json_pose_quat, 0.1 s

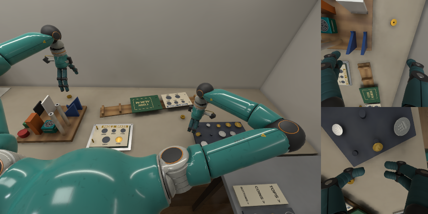R 390 -394 54, -1 1 -100, -90 43 1, 39, tips 0 -29 129, 12 28 131, -12 28 131. L 607 261 189, 0 0 -100, 100 0 0, 126, tips 0 83 140, 12 -82 142, -12 -82 142. Base. Camera -91 -154 651, 72 -9 -68, -6 -100 6
{"right": {"position": [0.390, -0.394, 0.054], "rotation": [0.000, -0.536, 0.844, 0.009], "gripper": 0.039, "thumb": [0.000, -0.029, 0.129], "index": [0.012, 0.028, 0.131], "middle": [-0.012, 0.028, 0.131]}, "left": {"position": [0.607, 0.261, 0.189], "rotation": [0.001, -0.708, -0.706, 0.002], "gripper": 0.126, "thumb": [0.000, 0.083, 0.140], "index": [0.012, -0.082, 0.142], "middle": [-0.012, -0.082, 0.142]}, "base": [0.000, 0.000, 0.000]}

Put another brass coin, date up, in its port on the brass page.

{"right": {"position": [0.396, -0.449, 0.054], "rotation": [-0.001, -0.536, 0.844, 0.006], "gripper": 0.040}, "left": {"middle": [-0.012, -0.081, 0.142]}}
